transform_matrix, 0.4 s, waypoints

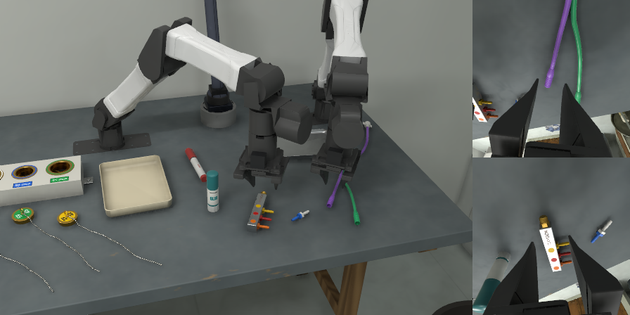R 397 15 876, 10 -2 -99, 47 88 3, 47. L 421 170 870, 10 -9 -99, 58 81 -2, 35. Camera 1262 -276 1537, -81 21 -55, 25 97 1
right matrix: -0.875 0.474 0.099 0.397 0.474 0.880 -0.022 0.015 -0.097 0.028 -0.995 0.876; gripper: 0.047
left matrix: -0.805 0.585 0.097 0.421 0.578 0.811 -0.090 0.170 -0.131 -0.016 -0.991 0.870; gripper: 0.035

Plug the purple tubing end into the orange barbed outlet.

right matrix: -0.884 0.466 0.015 0.412 0.467 0.883 0.048 0.009 0.009 0.050 -0.999 0.847
left matrix: -0.819 0.574 -0.001 0.434 0.574 0.819 -0.018 0.162 -0.009 -0.015 -1.000 0.832
